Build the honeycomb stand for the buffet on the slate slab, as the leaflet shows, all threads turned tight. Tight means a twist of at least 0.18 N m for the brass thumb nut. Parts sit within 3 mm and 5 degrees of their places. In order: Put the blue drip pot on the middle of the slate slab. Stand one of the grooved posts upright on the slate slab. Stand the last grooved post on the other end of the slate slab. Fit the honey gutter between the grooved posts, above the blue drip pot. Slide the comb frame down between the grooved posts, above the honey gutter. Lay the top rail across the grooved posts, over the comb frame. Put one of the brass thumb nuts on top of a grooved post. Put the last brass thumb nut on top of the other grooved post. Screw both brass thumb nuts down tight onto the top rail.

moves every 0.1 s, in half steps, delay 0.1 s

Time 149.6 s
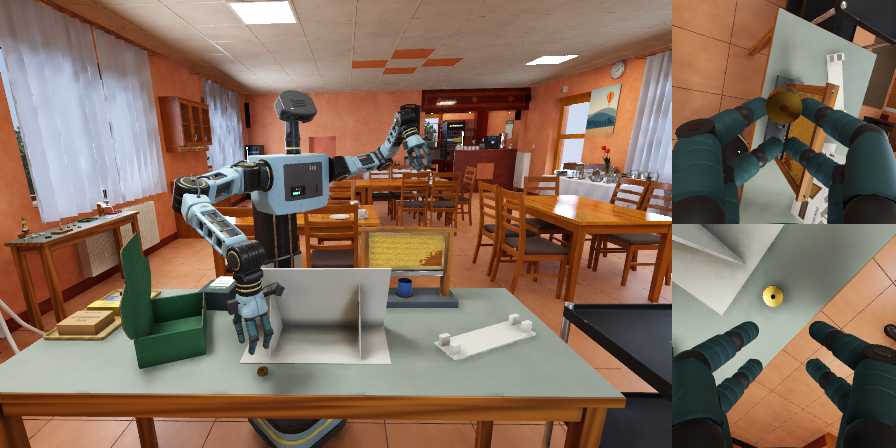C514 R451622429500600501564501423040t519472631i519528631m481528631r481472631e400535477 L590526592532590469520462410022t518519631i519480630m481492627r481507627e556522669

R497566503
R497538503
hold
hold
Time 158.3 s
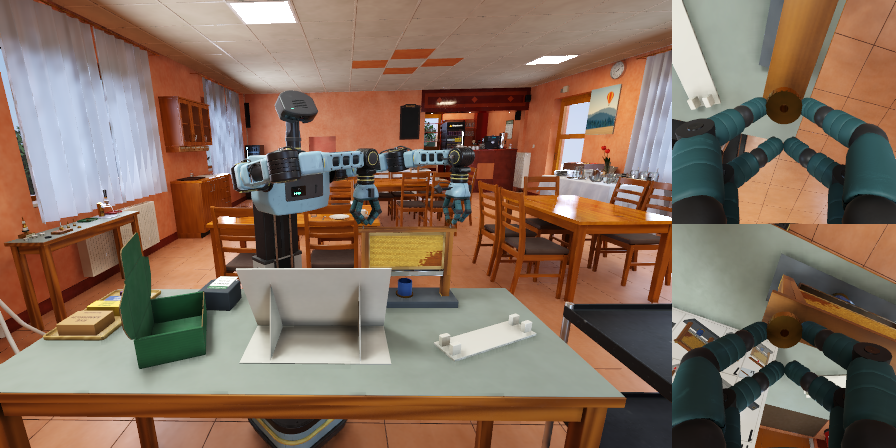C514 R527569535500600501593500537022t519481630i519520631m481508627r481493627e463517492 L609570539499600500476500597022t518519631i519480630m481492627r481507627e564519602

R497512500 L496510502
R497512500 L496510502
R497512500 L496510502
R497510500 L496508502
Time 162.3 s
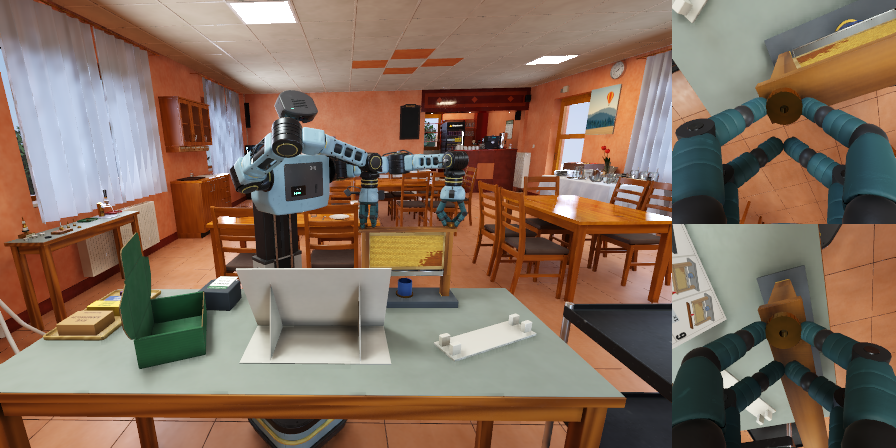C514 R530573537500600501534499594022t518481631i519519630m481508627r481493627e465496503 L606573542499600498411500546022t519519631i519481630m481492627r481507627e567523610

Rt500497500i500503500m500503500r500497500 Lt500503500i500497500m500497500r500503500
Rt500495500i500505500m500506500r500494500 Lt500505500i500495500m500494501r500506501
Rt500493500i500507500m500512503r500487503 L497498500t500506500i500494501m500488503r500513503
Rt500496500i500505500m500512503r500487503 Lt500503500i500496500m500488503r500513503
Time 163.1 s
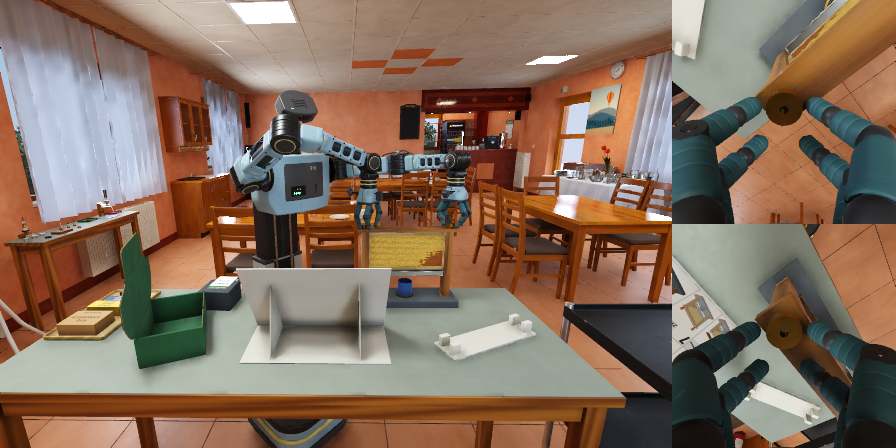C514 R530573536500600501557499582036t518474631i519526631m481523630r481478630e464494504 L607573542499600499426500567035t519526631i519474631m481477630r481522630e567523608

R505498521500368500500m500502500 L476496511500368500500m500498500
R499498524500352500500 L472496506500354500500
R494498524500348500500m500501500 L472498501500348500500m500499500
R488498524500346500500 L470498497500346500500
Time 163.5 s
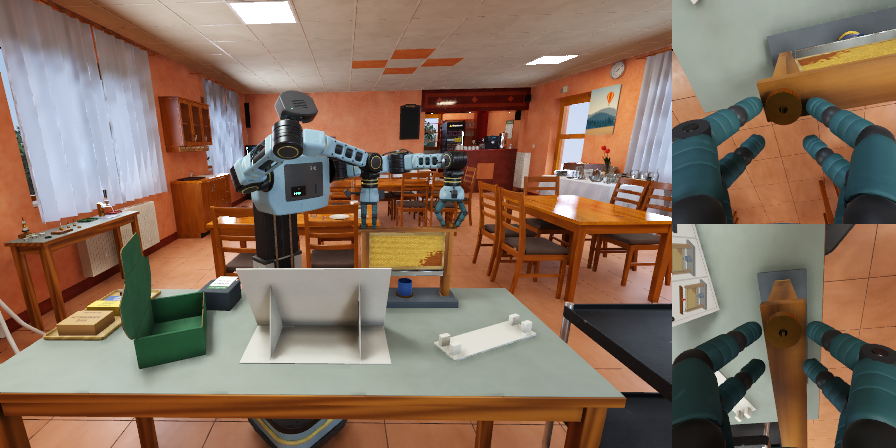C514 R531572539499600501498499600035t518475631i519526631m481525631r481475631e466499503 L604572543500600498401500511034t519526631i519475631m481475631r481525631e568522612

R482500522500346500500e505522491 L471498489500344500500
R479500519500346500500 L476498485501344499500
R475500515500346500500 L480498481501346499500
R472498509500346500500 L484498476501346499500
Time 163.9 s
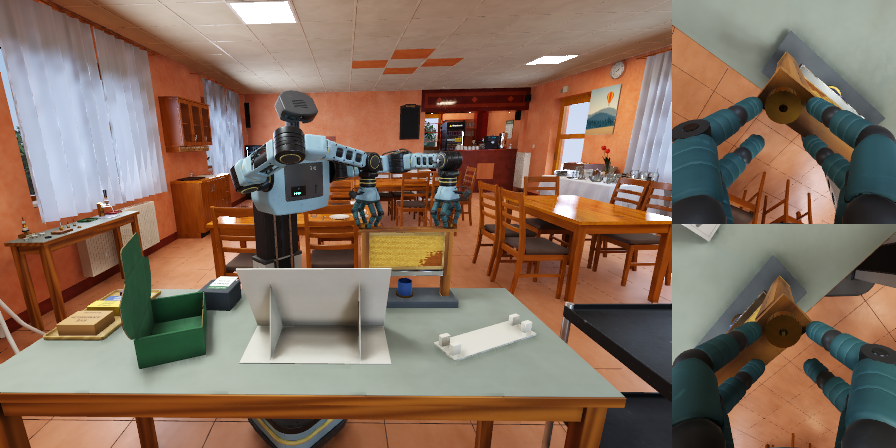C514 R529572543499600500422499562035t518475631i519526631m481525631r481475631e467502501 L600572542501600499428500431034t519526631i519475631m481475631r481525631e568522612

R472498504500346500500 L488498475499346499500
R470498497500346500500 L494498475499344499500
R471500492500346500500 L501498476499346499500
R474500487500346500500 L506498476500346500500e482494452
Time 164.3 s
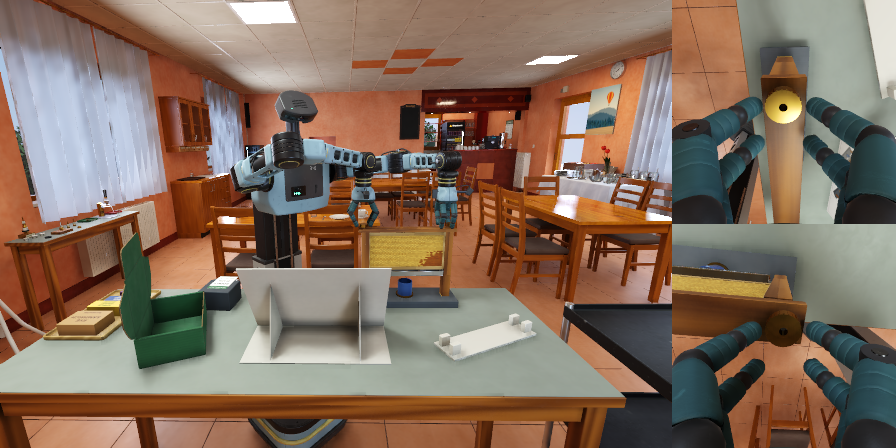C514 R525572544499600499402499480035t518475631i519526631m481525631r481475631e465506498 L599572538501600501507500400034t519526631i519475631m481475631r481525631e567522608

R478500482500346500500 L511500480500346500500
R482498478500346500500 L514498483501346499500
R487500476500346500500e484520479 L519498488501344499500
R492500476500346500500 L521498492501344499500
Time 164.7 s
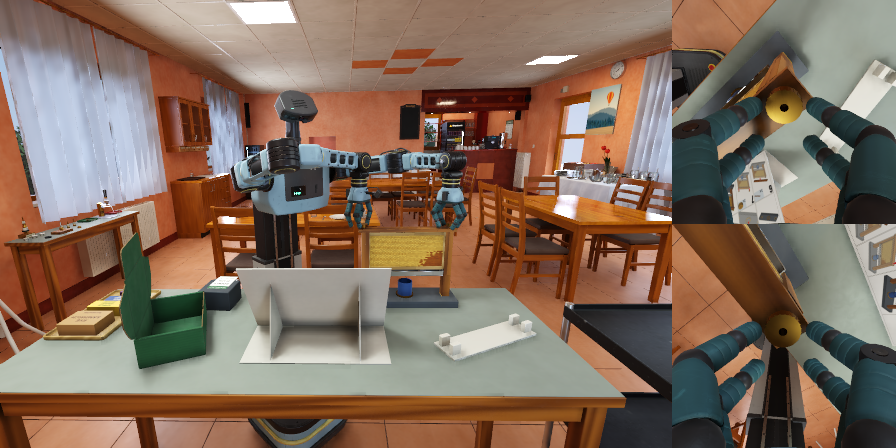C514 R521572541500600499452499412035t518475631i519526631m481525631r481475631e463510493 L601572534500600501581501441034t519526631i519475631m481475631r481525631e564521601

R498500476500344500500 L521498501499346499500
R504500476500344500500 L521498506499346499500
R509498479500346500500 L520498514499346499500
R515500481499346501500 L517498517499346499500
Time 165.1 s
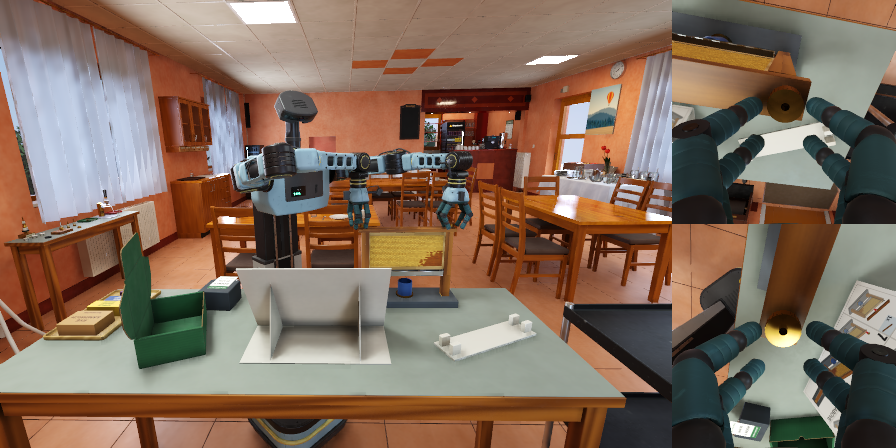C514 R521572537501600500537499407035t518475631i519526631m481525631r481475631e461514490 L605572533499600501597501525034t519526631i519475631m481475631r481525631e562521596

R519500485499346501500 L513498521500346497500
R520500491499344501500e513514507 L509498522500346497500
R521498498500344500500 L504498525500346497500
R520498502500354500500t500506499i500496500m500496500r500504500 L498498526499354499500t500495500i500506499m500504500r500496500
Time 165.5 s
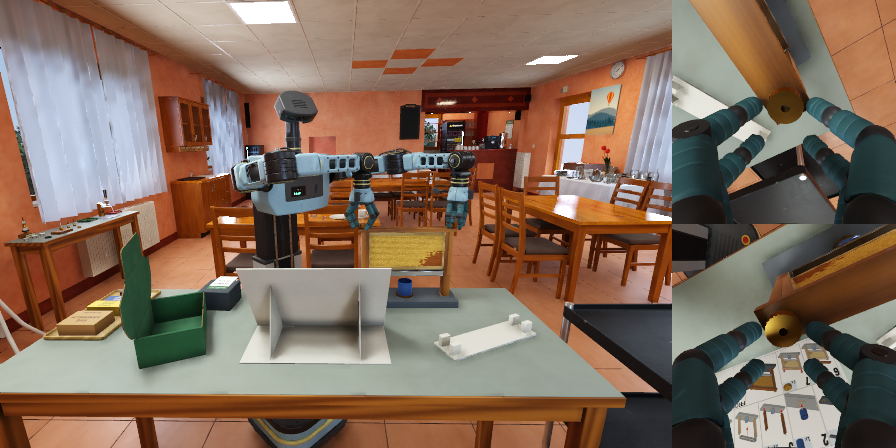C514 R524572534500600500595500469035t518475631i519526631m481525631r481475631e462517490 L608572536499600500543500590034t519526631i519475631m481475631r481525631e563521598

R514498502500394500500t500506499 L495498520499394499500
R506500503t500505500i500496500m500496500r500504500 L493500513500440500500t500495500i500506500m500504500r500496500
R501500501500476500500i500496500m500496500r500504500 Lt500495500i500505500m500504500r500496500
Rt500499500i500496500m500496500r500504500 Lt499500500i500499500m500504500r500496500
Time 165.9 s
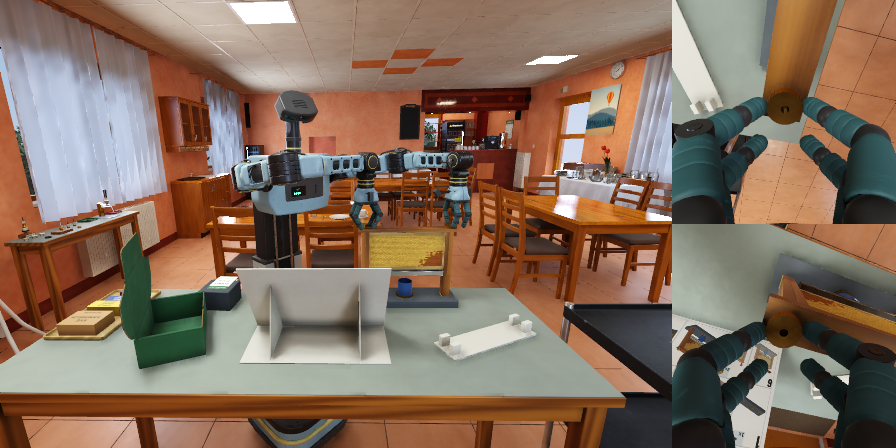C514 R527572535500600500594500534027t518479631i519522631m481522631r481478631e464519492 L609572539500600499479501598025t519521631i519479631m481478631r481522631e565521603

Ri500499500m500496500r500504500 Lt500501500i500499500m500504501r500496501
R497500500t500503500i500499500m500499500r500501500 Lt500497499i500504499m500501500r500499500
Rt500507498i500494498m500495498r500505498 Lt500493498i500509497m500505498r500495498
Rt500510497i500488496m500491496r500509496 Lt500490497i500514496m500510496r500491496
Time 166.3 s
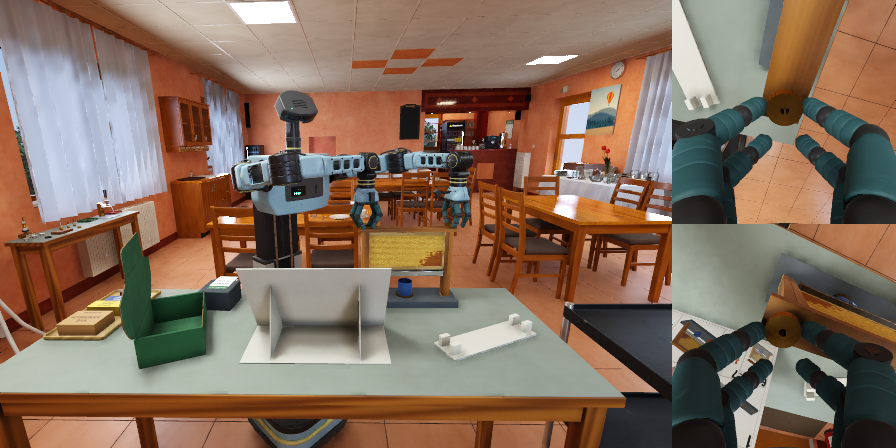C514 R528572535500600500593500537026t518478631i519521631m481518631r481482631e464519492 L608572539500600500475500597025t518521631i519479631m481482631r481518631e565521603

Ri500487496m500490496r500510496 Lt500490497i500514495m500510496r500490496
Rt500509498i500486496m500492498 Li500515495m500508497
Ri500487496
Rm500498500r500502500
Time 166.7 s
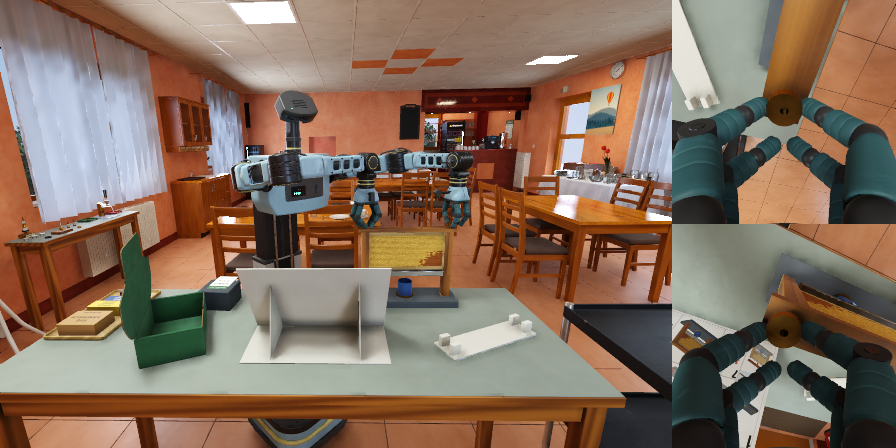C514 R528572535500600500593500537023t518481631i519520631m481509627r481491627e464519492 L608573539500600500476500597022t518519631i519481631m481492627r481509627e565521603

Rt500509497
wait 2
R489498497499548499500 L497496494500548500500
R482498496499598499500 L497496486500598500500
R474498498500636500500 L494496480500634500500
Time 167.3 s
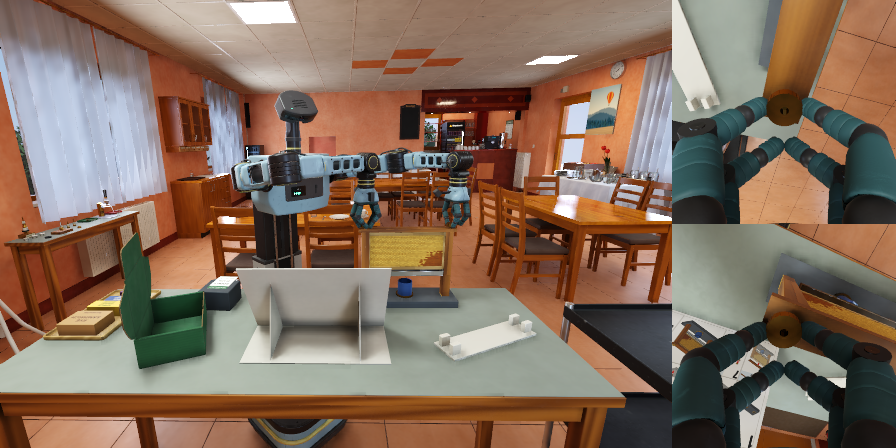C514 R527572534500600500595500532023t518481631i519520631m481508627r481492627e464519492 L608572539500600500481500598022t518519631i519481631m481493627r481508627e565521603

R472498504501650499500e486484492 L488496478500648500500
R472498509501652499500e490482496 L484496479500652500500
R475498515500654500500e494480500 L480496484500654500500
R479500519500654500500e497480503 L477496489500656500500
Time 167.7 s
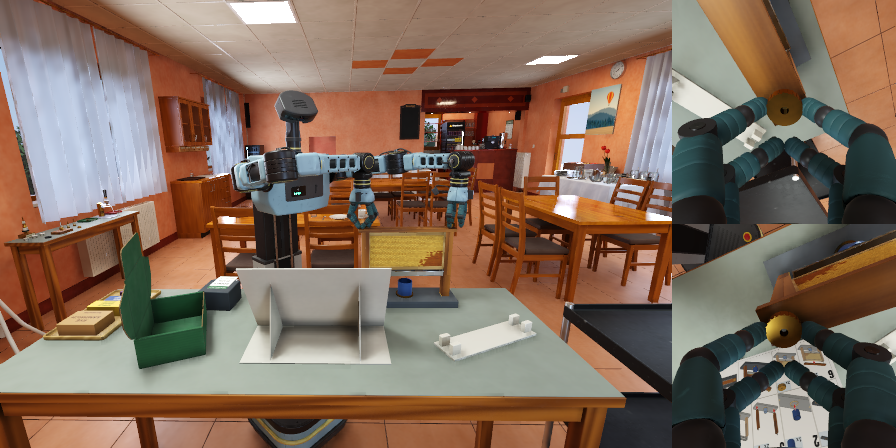C514 R524572535500600500589499455023t518481631i519520631m481508627r481492627e461516490 L608572535500600500556500583022t519519631i519481631m481493627r481508627e563521598

R482498522500656500500 L473496494500656500500
R488498524500656500500 L472496498499654501500
R492498526500656500500 L470496502499654501500
R499500527500656500500 L473496508500654500500
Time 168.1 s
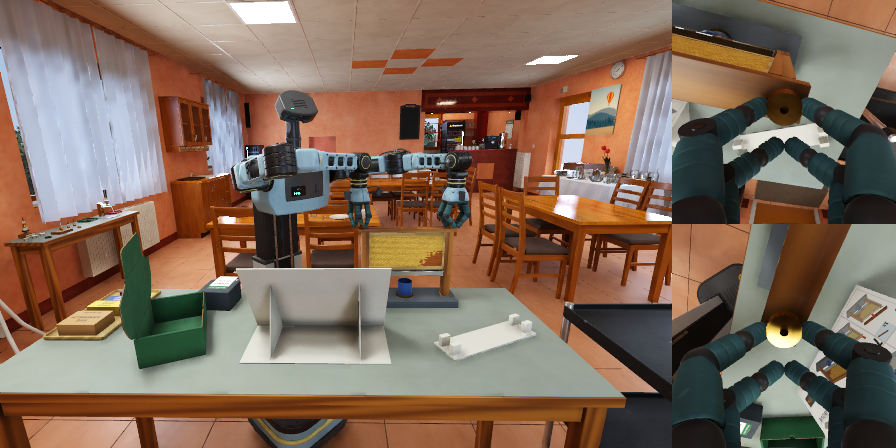C514 R521572538500600499523499403023t518481631i519520631m481508627r481492627e461513491 L604572534500600500600500510022t519519631i519481631m481493627r481508627e563521599

R505500524500654500500e515476522 L473496513500656500500
R509498522500654500500 L478496518500656500500
R513498518500654500500 L481496520500654500500
R517498514499656499500 L486496523500654500500e508496524
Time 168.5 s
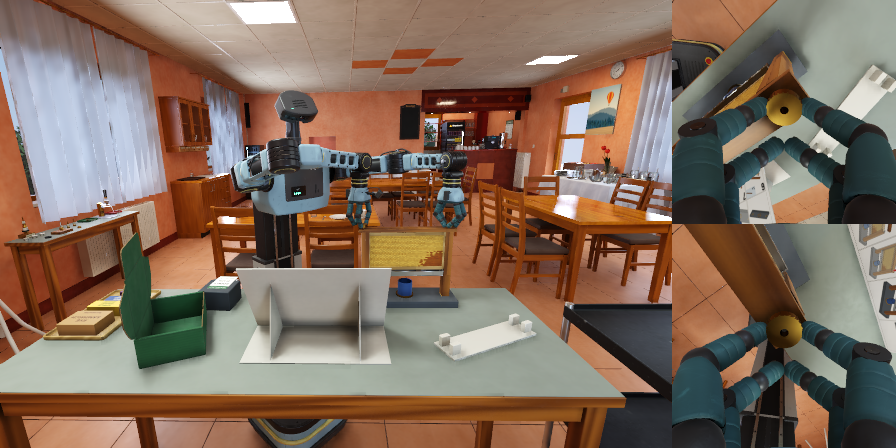C514 R522572542499600500431499427023t518481631i519520631m481508627r481492627e464508495 L600572535499600500563500422022t519519631i519481631m481493627r481508627e566522605

R520498511499656499500 L491496524500654500500
R521500504499656499500 L495496526500654500500
R521498498500654500500 L501496525500654500500
R521498492501654499500 L506496522500656500500
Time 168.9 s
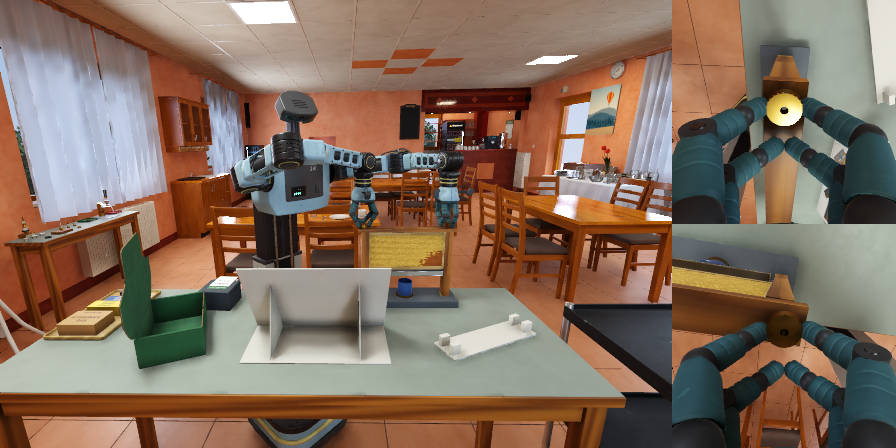C514 R526573544499600500400499496023t518481631i519520631m481508627r481492627e466506498 L600572539500600500492500400022t519519631i519481631m481493627r481508627e567521608

R518498490499654499500 L510496521500656500500
R515498484499656499500 L513496515500656500500
R511498480499654499500e499472516 L516496512500654500500
R506498476500654500500e495470514 L519496507500654500500
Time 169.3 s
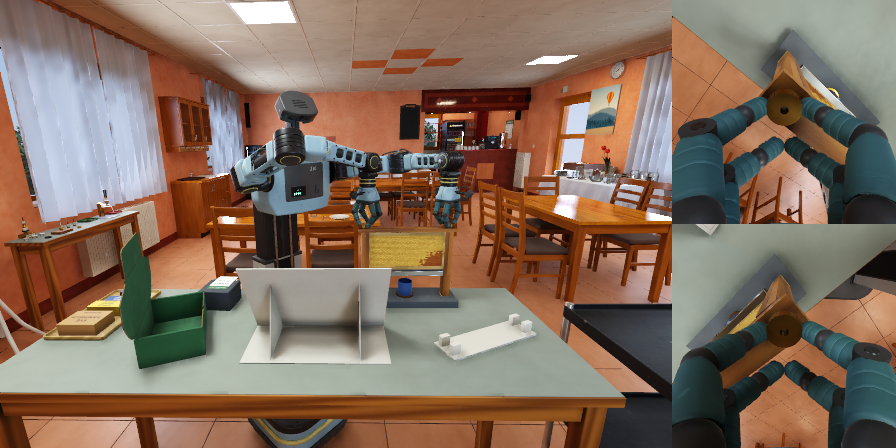C514 R529573542499600500433499574023t518481631i519520631m481508627r481492627e467502501 L602572542500600500418500443022t519519631i519481631m481493627r481508627e568522611

R501498476500654500500 L520496502499654499500
R495500476500656500500 L518496495499656499500
R489498476499648499500t500506498i500490497 L517496491499648499500t500493498i500511497
R490498485499606499500t500502499i500497499 L508496491500606500500t500498499i500504499
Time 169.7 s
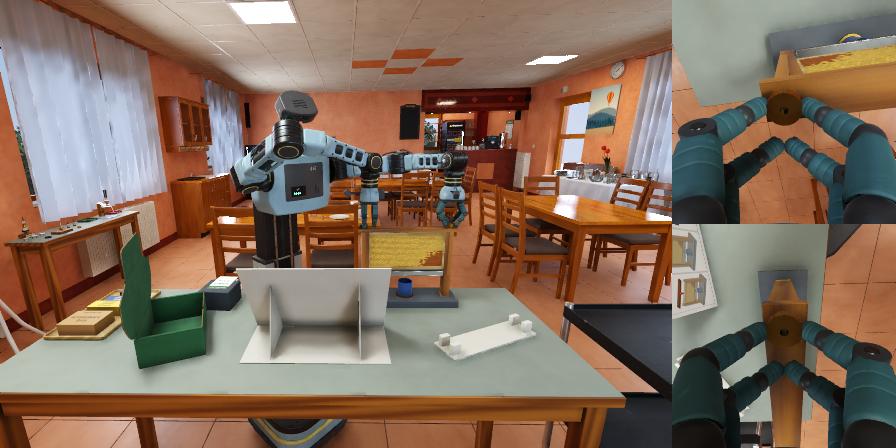C514 R531573538500600501514499599023t518481631i519520631m481508627r481492627e465497503 L605573543500600500404500526022t519519631i519481631m481493627r481508627e567523610

R491498492499560499500t500499500i500501500m500501500r500499500 L503496494500560500500t500501500i500499500m500499500r500501500
R494498497t500497500i500503500m500503500r500497500 Lt500503500i500497500m500497500r500503500
Rt500496500i500505500m500506501r500494501 Lt500505500i500495500m500494501r500506501
Rt500494500i500506500m500512502r500488502 Lt500506500i500494500m500488503r500512503
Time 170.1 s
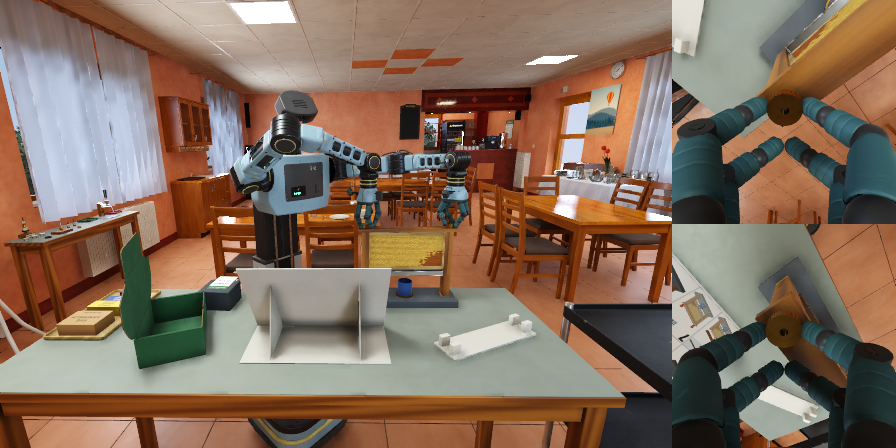C514 R530573536500600500557500582026t518479631i519521631m481508627r481491627e464494504 L607572541500600500426500567026t519521631i519479631m481492627r481509627e566523607

Ri500503500m500513503r500487503 Lt500503500i500496500m500487503r500512503
Rt500499500m500511503r500489503 L496498502m500489503r500511503
R497500500501490499500m500507502r500493502 L494498503500492500500m500492502
R500500506500450500500m500504501r500496501 L489498509500450500500r500504501
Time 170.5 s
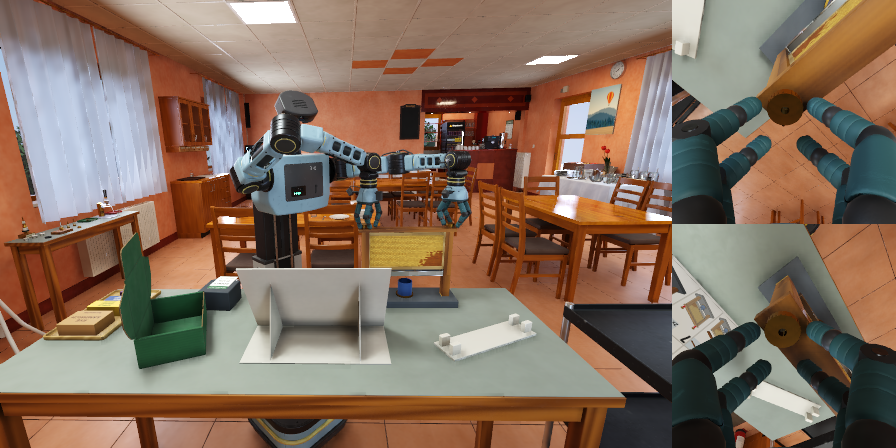C514 R530572536500600500557500582036t518474631i519526631m481522630r481478630e464494504 L607572541500600500426500568035t519526631i519474631m481478630r481522630e566523607

R503500514500404500500m500503500 L483498515501404499500r500503501
R503498523500370500500m500502500r500498500 L476500513501368499500
R501500525500354500500 L473500511501354499500m500499500e503492517
R495500526500348500500 L470498502499348499500
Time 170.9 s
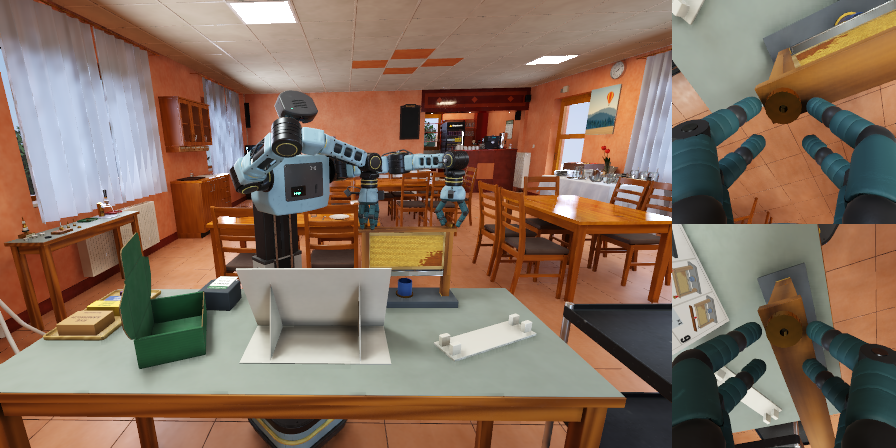C514 R531573538500600500519500598035t518475631i519526631m481525631r481476631e465497503 L605572543500600500405500532035t519526631i519474631m481475631r481525631e567523610

R488500524500346500500 L469498495499346499500
R481498520500346500500 L471498489500344500500
R478498518500346500500 L474498484500346500500
R475498515500346500500 L478498479500346500500
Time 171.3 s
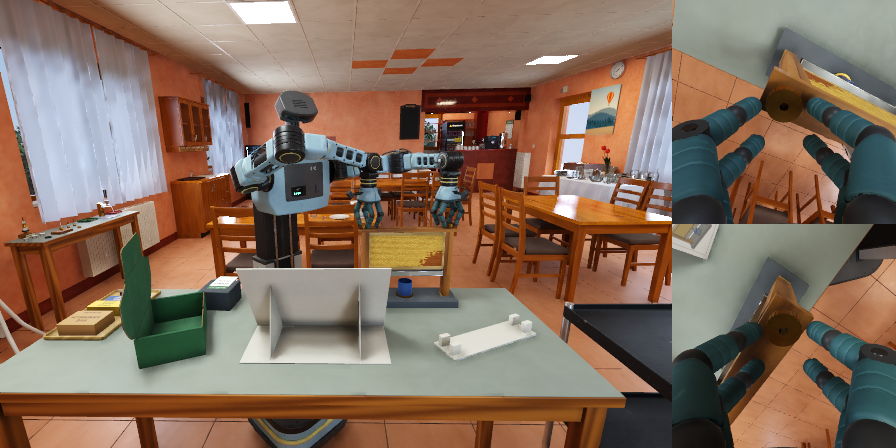C514 R530573542500600500438500578035t518475631i519526631m481525631r481475631e467502501 L601572543501600500414501448035t519526631i519474631m481475631r481525631e568522612

R472500509500346500500 L484498476500346500500
R472500504500346500500e491518480 L489498476500344500500
R472500498500346500500 L494498475500344500500
R473498491500346500500 L501498476501344499500
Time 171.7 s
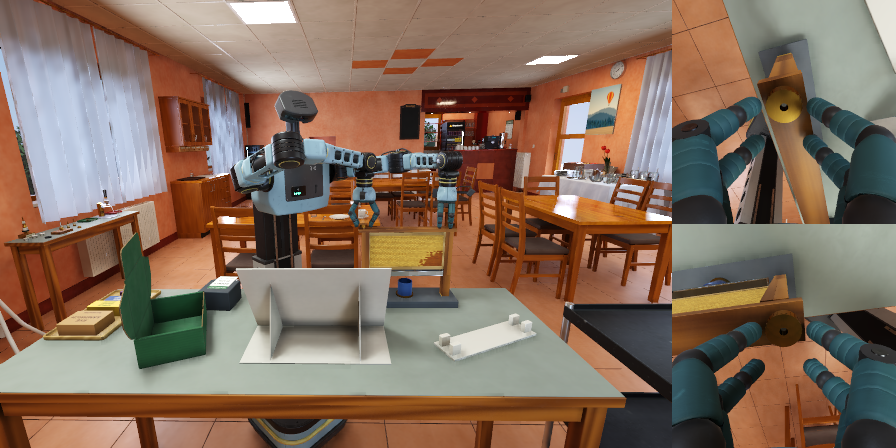C514 R526573544500600500400500502035t518475631i519526631m481525631r481475631e466506498 L599572539500600501485500401035t519526631i519474631m481475631r481525631e567522608

R474498487500346500500 L506498476501346499500
R477500484500344500500 L512498478501346499500
R483498481500344500500 L515500481500346497500
R487500476499346501500 L518500487500346497500
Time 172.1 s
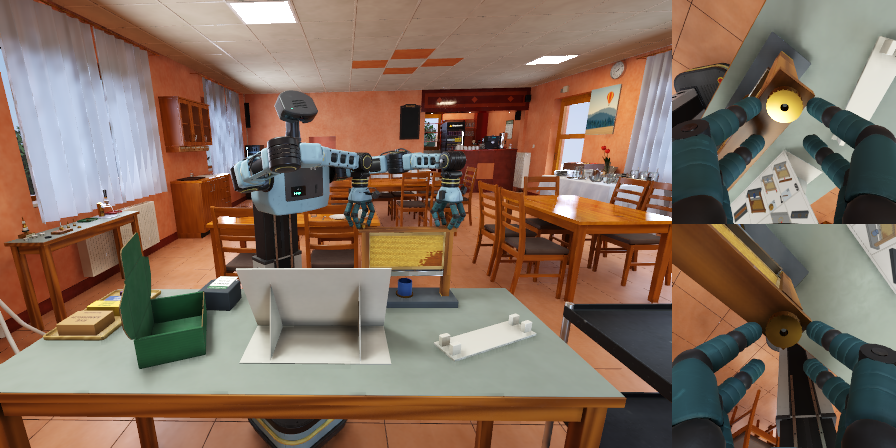C514 R522573542500600500434500424035t518475631i519526631m481525631r481475631e463509494 L600572535499600501567501425035t519526631i519474631m481475631r481525631e565521602

R494498475500346500500 L521498492500346497500
R498500476500346500500 L524498501499346499500
R504500476500346500500e495520490 L521498506499346499500
R508500477500346500500e501518496 L520498511500346500500
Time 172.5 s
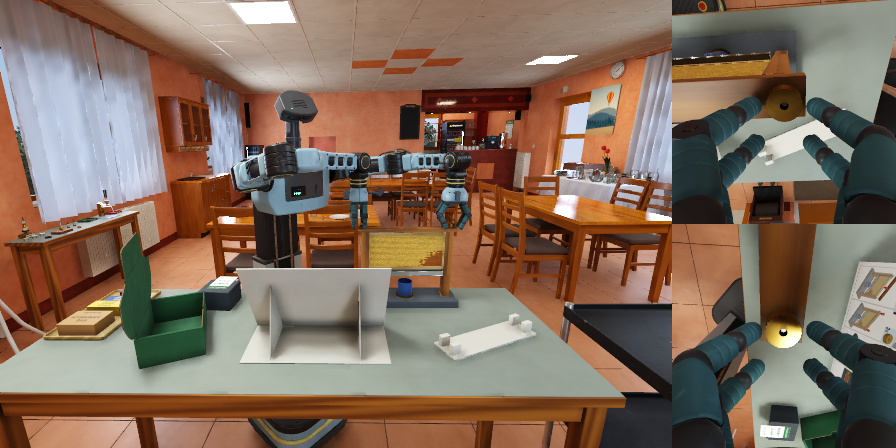C514 R521572538500600500516500401035t518475631i519526631m481525631r481475631e461514491 L604572533499600500600501503035t519526631i519474631m481475631r481525631e563522598

R514498480500344500500e504518498 L517498517500346500500
R517498485500344500500e507516501 L515498522500346500500
R520498491500344500500 L509498525501344499500
R523500497499346499500 L504498528501344499500
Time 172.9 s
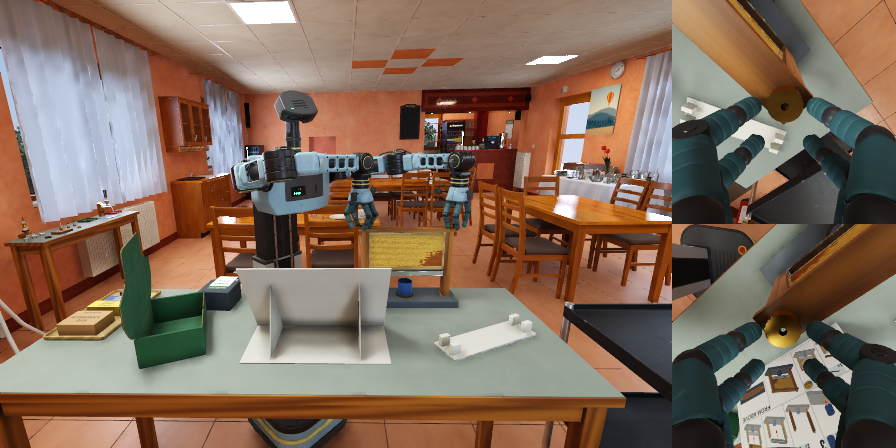C514 R524572534500600500591500459035t518475631i519526631m481525631r481475631e462517490 L608572535500600499553501585035t519526631i519474631m481475631r481525631e563522598

R523500502499354499500t501505500i500495500m500496500r500504500 L498498528501352499500t500495500i500506500m500505500r500494500
R516500504499394499500 L495500520499394499500
R506500503500440500500t500505500i500495500m500496500r500504500 Lt500495500i500506500r500494500
Rt500505500i500495500m500496500r500504500 Lt500495500i500506500m500505500r500495500
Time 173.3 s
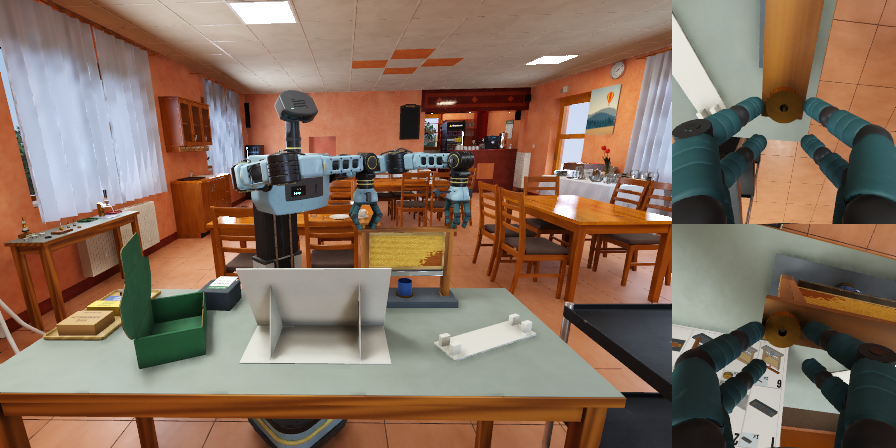C514 R527573534500600500596500527029t519478631i519523631m481523631r481477631e464519491 L609572539500600500485500599028t519522631i519478631m481478631r481522631e565521602

Rt500499500i500495500m500496500r500504500 L496498502500492500500t500497500i500502500m500502500r500499500
Rt500499500i500501500m500496500r500504500 Lt500497499i500507498m500504499r500495498
Rt500503499i500497499m500499500r500501500 Lt500494497i500512495m500508497r500491496
Rt500507498i500492497m500495498r500505498 Lt500492497i500515494m500511496r500488495
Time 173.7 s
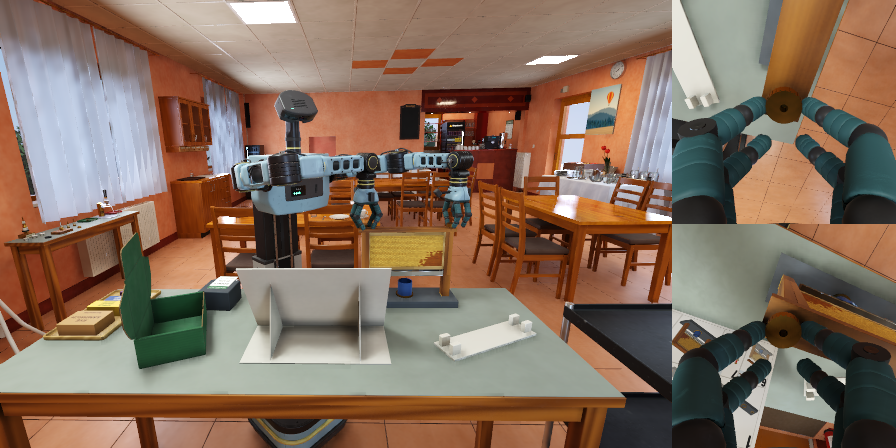C514 R528573535500600500593500537026t519478631i519521631m481518631r481482631e464519492 L609572539500600500475501597024t519520631i519480632m481482631r481517631e565521603

Rt500510498i500487496m500491497r500509497 Li500513495
Rt500510497i500486495m500490496r500510496 Lt500491497i500513495m500506498r500494498
Rm500492497r500508497
hold
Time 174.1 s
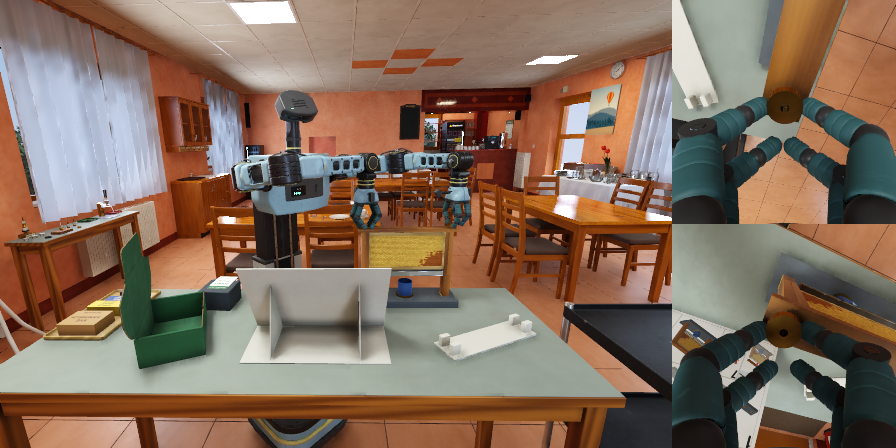C514 R528573535500600500593500537022t519481631i519519631m481512628r481488628e464519492 L609573539500600500475500597022t519520631i519481631m481491627r481507627e565521603

Rr500502500
hold
hold
R490498499500548500500 L496496493500550500500
R482496496500598500500 L495496485500598500500
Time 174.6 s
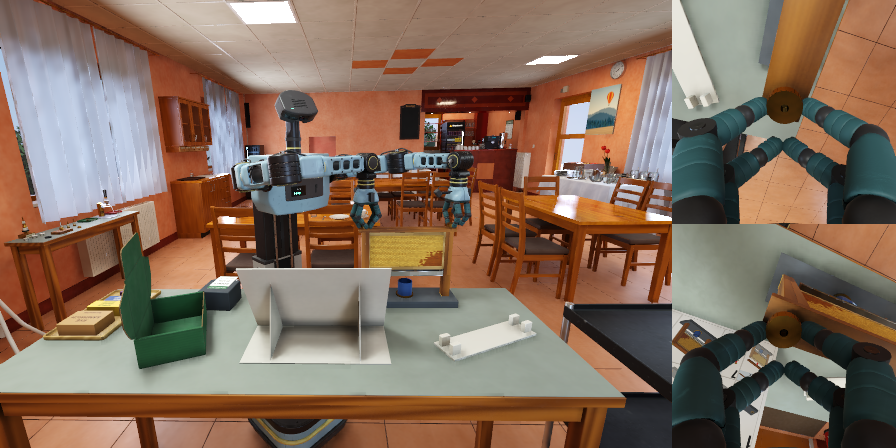C514 R528573535500600500593500537022t519481631i519519631m481508627r481492627e464519491 L609573539500600500475501597022t519520630i519481631m481492627r481506627e565521603

R474496498500636500500 L492496479500636500500
R472498504500650500500e487484493 L487496476500648500500
R472498509500654500500e490482496 L482496478500652500500
R475498515500656500500e490476499 L477498481500654500500
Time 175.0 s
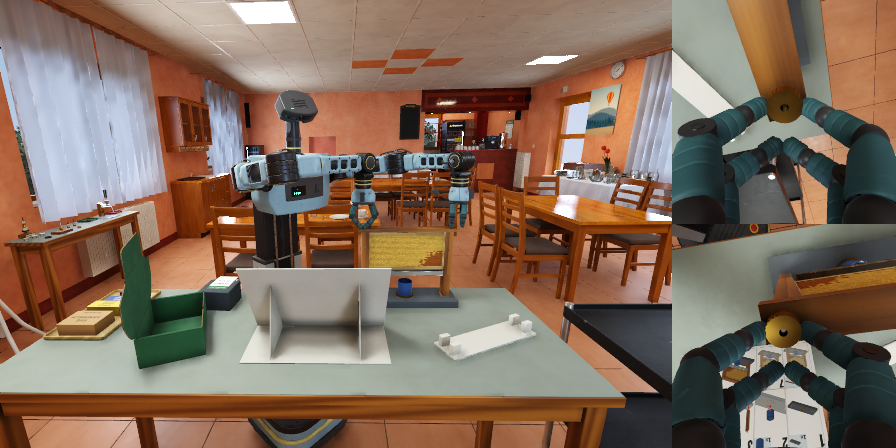C514 R524573534500600500594500465022t519481631i519519631m481508627r481492627e462517490 L608573536500600499547501588022t519520630i519481631m481492627r481506627e563522598

R479498519500656500500e497480503 L474498487500654500500
R482498522500656500500e500480506 L470496491500656500500
R488498524500654500500 L469496498500656500500
R494498527500654500500 L469496504500656500500
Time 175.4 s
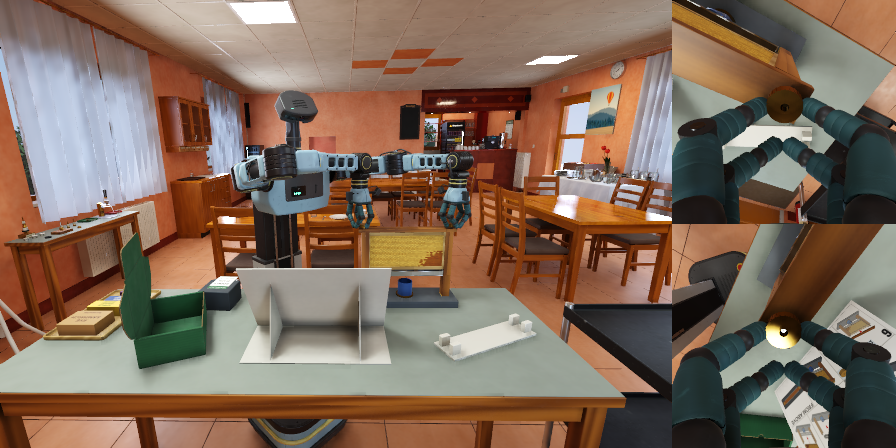C514 R522573537500600499543500410022t519481631i519519631m481508627r481492627e461514491 L605573533500600500595500531022t519520630i519481631m481492627r481506627e563522598

R499498527499654499500 L471496511500654500500e509494520
R504498525499656499500 L472496515500654500500
R509498522499656499500 L475498520500654500500
R513498521500656500500e516476524 L478496523500654500500
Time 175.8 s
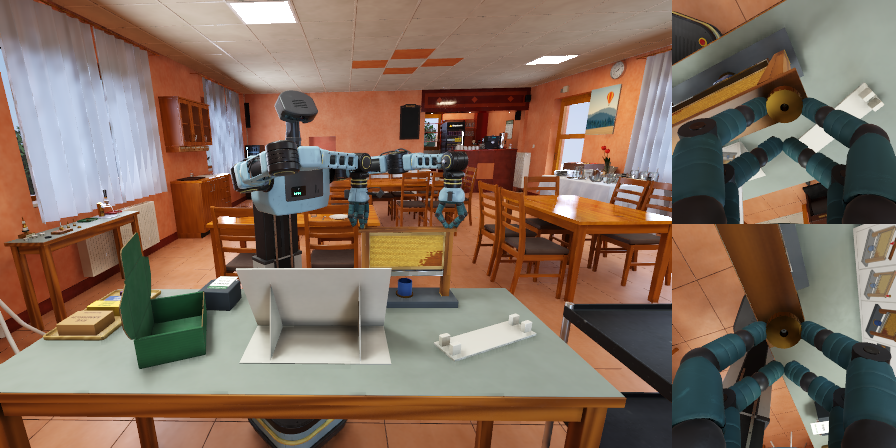C514 R522573541499600499458499409022t519481631i519519631m481508627r481492627e463511493 L601573534500600500585500447022t519520630i519481631m481492627r481506627e564521602

R519498515501654499500 L484496526501654501500
R520498511501654499500 L491496527501654501500
R521498504499654499500 L496498527500654500500
R523498499500656500500 L502498527500656500500
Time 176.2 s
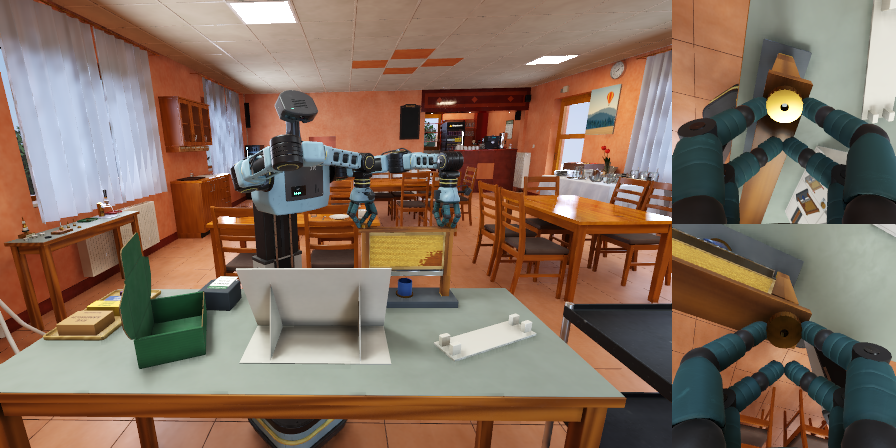C514 R525573544499600500403499474022t519481631i519519631m481508627r481492627e465507497 L599573538500600500513500401022t519520630i519481631m481492627r481506627e566521607

R522498494500656500500 L508498527500656500500
R519498488500654500500 L512496522500656500500
R515498484499654499500e502474518 L516496518500654500500
R511498480499654499500e498470517 L520496514500654500500
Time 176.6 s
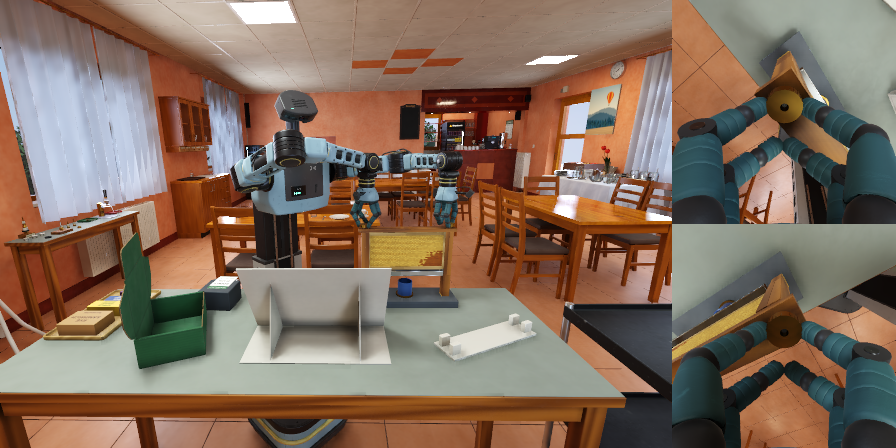C514 R529573543499600501425499566022t519481631i519519631m481508627r481492627e467503501 L601573542500600500424500434022t519520630i519481631m481492627r481506627e568522612

R506498476499654499500 L521496506500654500500
R502498474500654500500 L523496502500656500500
R496498475500654500500 L521498495500656500500
R491496478500648500500t500507498i500490497 L518498490500648500500t500493498i500510497
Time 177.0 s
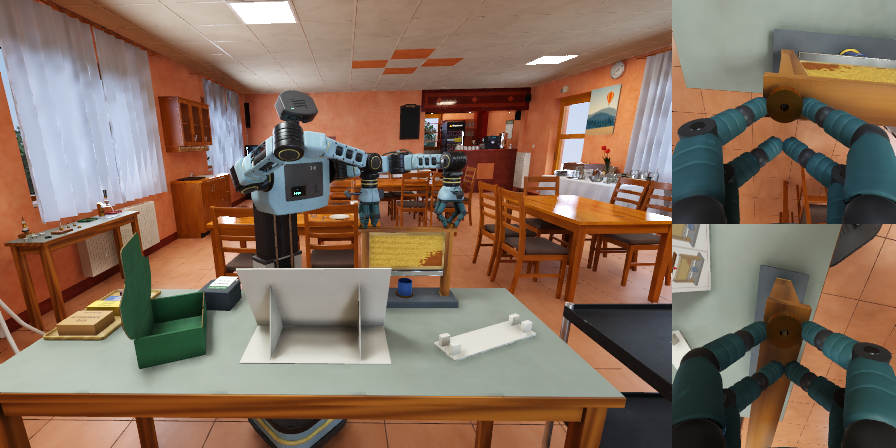C514 R531573539500600500492500600022t519481631i519519631m481508627r481492627e466499502 L604573543500600500400500505022t519520630i519481631m481492627r481506627e568523611

R490496485500606500500t500502499i500497499 L510496490500606500500t500498499i500504499m500501500
R491496492500560500500t500499500i500501500m500501500r500499500 L503496494499560499500t500501500i500499500m500499500r500501500
Rt500497500i500503500m500503500r500497500 Lt500503500i500497500m500497500r500503500
Rt500496500i500505500m500506501r500494501 Lt500505500i500495499m500494500r500506500
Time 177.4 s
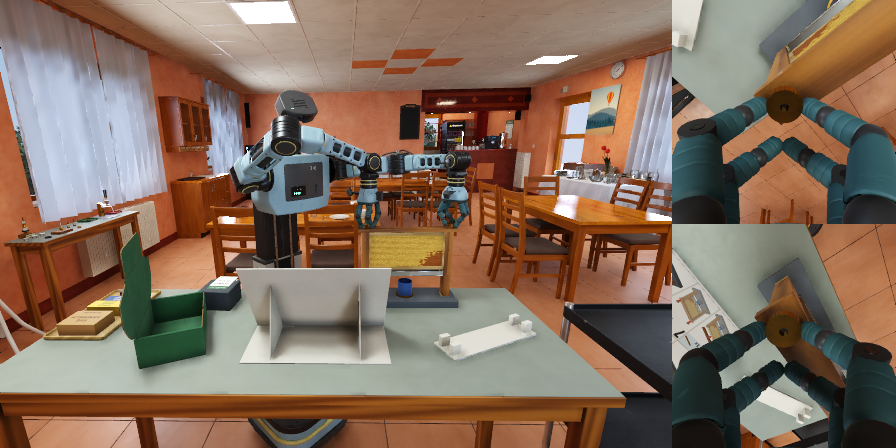C514 R530573536500600500555500584024t519480631i519520631m481508627r481492627e464495503 L607573542500600500424500565024t519521630i519480631m481492627r481507627e567523607

Rt500494500i500507500m500512503r500487502 Lt500506500i500495500m500488502r500513503
Rt500496500i500503500m500513503r500487503 Lt500503500m500488503r500514503
Rt500499500m500511503r500489502 Lm500489503r500512503
R497500500500492500500m500507502r500493502 L496498502500492500500r500508502
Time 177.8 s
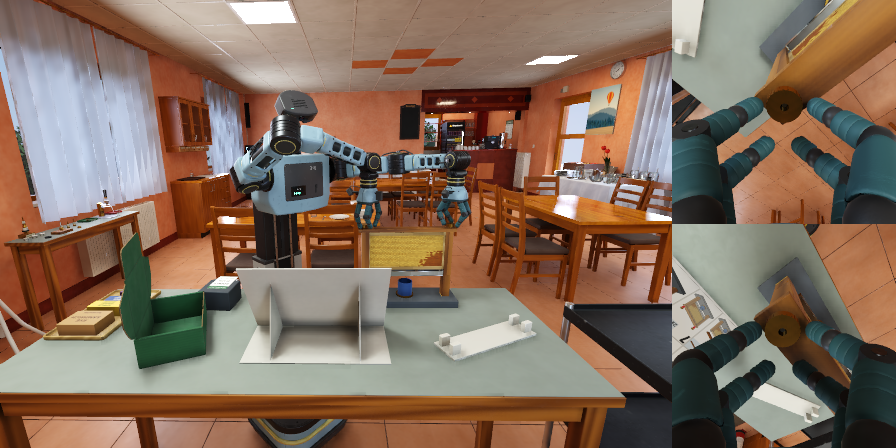C514 R530572536500600500557500582035t519474631i519526631m481517629r481482629e464495504 L607572542500600500426501568035t519526631i519475631m481482629r481517629e567523607

R502500507500452500500m500505501 L489498506500450500500m500496501
R505500515500404500500 L481498512500404500500r500503501
R503500523500368500500 L473498511500368500500
R499500524501352499500r500499500 L471500508500354500500e505494513
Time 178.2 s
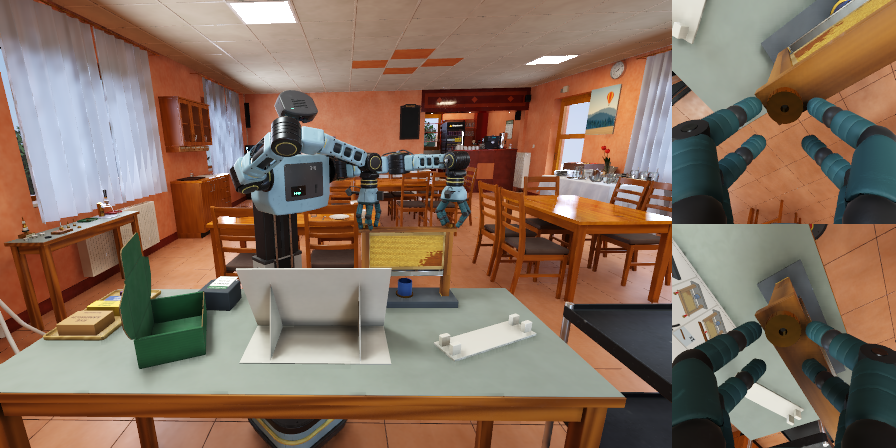C514 R531573538500600501529500596035t519475631i519525631m481525631r481476631e465498503 L606572543500600500409500541035t519526631i519474631m481476631r481525631e567523610

R494498524501348499500 L469498501500348500500m500499500
R488498522501346499500 L470498497500346500500
R482498522500346500500 L471498489500344500500
R479500519500346500500e501518490 L476498485500344500500
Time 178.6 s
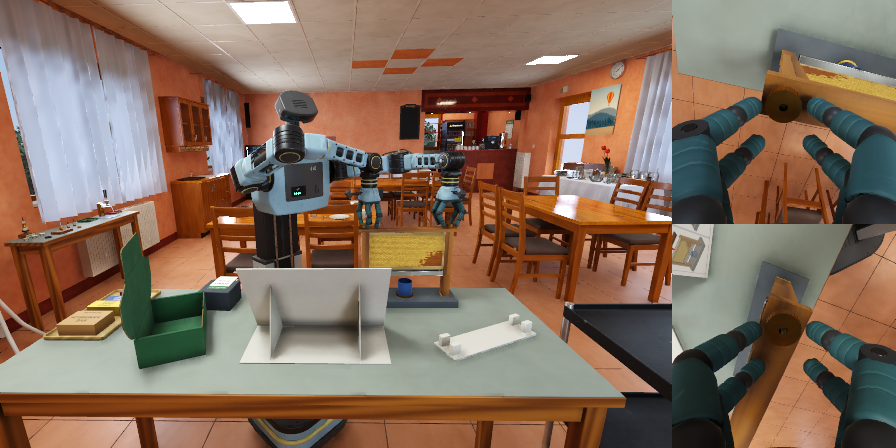C514 R530573541500600501456499590034t519475631i519525631m481525631r481475631e466502501 L602573543500600500405500468035t519526631i519474631m481475631r481525631e568522612

R475500515500346500500e498518487 L480498481500346500500
R473500511501346499500 L484498476500346500500
R470500502500346500500 L489498476500346500500
R470498497500346500500 L494498475500346500500
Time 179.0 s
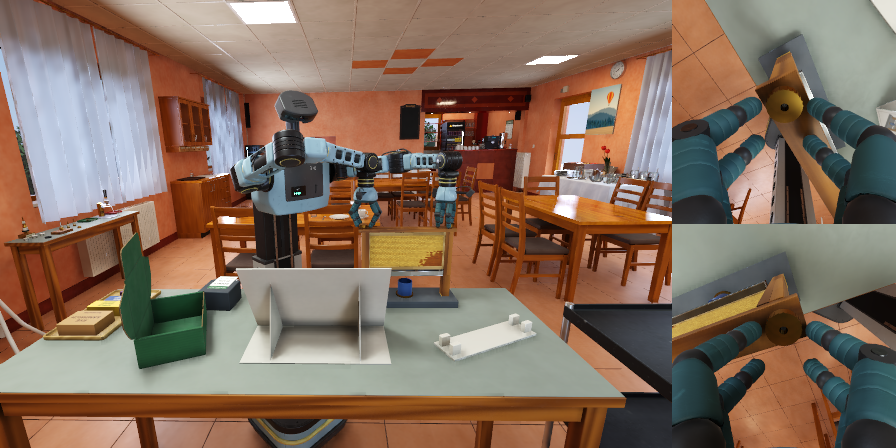C514 R527573544499600500403499523034t519475631i519525631m481525631r481475631e466505499 L599573540500600500464500407035t519526631i519474631m481475631r481525631e567522610

R473498491500346500500 L501498476500344500500
R476498488500346500500 L506498476501344499500
R480500484500346500500 L511498480501344499500
R481500479500346500500 L514500483501346499500
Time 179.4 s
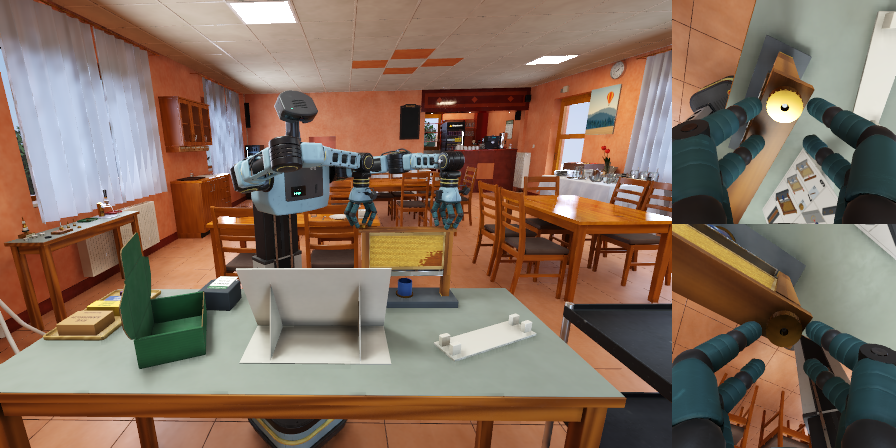C514 R523573543499600500420499440034t519475631i519525631m481525631r481475631e464509495 L600572536499600500549501413035t519526631i519474631m481475631r481525631e566522605

R487500476500346500500e484520479 L518500487500346497500
R491500475500346500500e487520482 L521498492500346497500
R498498476500346500500e491520486 L523498499499346499500
R504498476500344500500e494520489 L521498506499346499500
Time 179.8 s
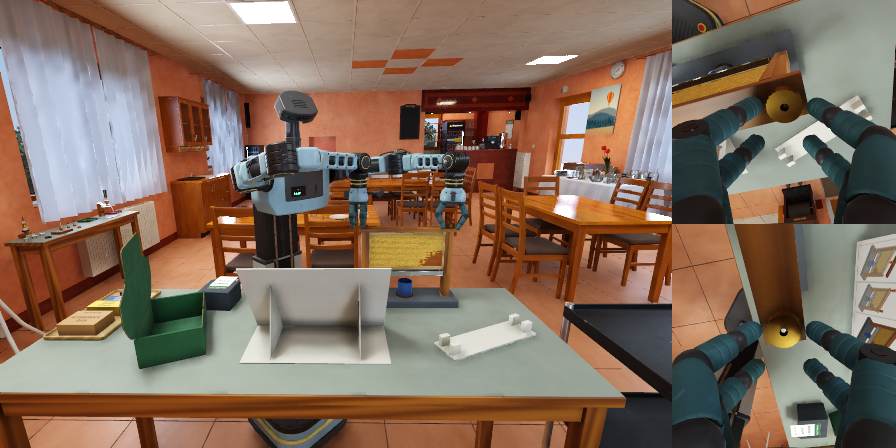C514 R521573539500600499494499400034t519475631i519525631m481525631r481475631e462513492 L603573533499600500598501482035t519526631i519474631m481475631r481525631e563522599

R509500479500344500500 L522498512500346500500
R515500481500344500500 L517498517501346499500
R518500484500346500500 L513498521501346499500
R520498491500346500500 L509498525501346499500
